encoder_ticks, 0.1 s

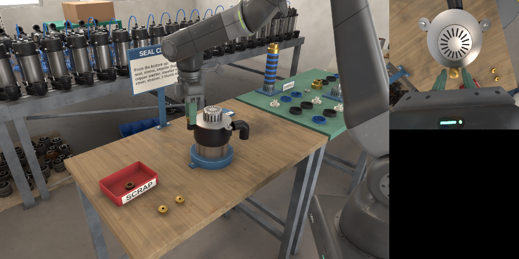R joints 22 36 77 0 67 135, 524 -255 157, -1 0 -100, -40 92 0, 36. Torso joints 376. Camera 400 492 534, 13 -86 -49, -99 -15 -1
2294,2463,2926,2046,2805,3581,36,376

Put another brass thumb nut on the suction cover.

2294,2459,2922,2046,2814,3581,36,376
